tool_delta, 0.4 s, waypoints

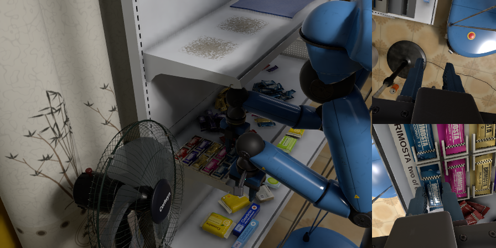R 126 910 1127, -4 100 0, -82 -4 57, 27. L 141 881 879, 2 98 20, 82 10 -56, 33. Base. Camera 1669, -3 57 82, 100 5 0

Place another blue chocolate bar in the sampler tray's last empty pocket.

R501500505504498500490 L500500500 B500500500
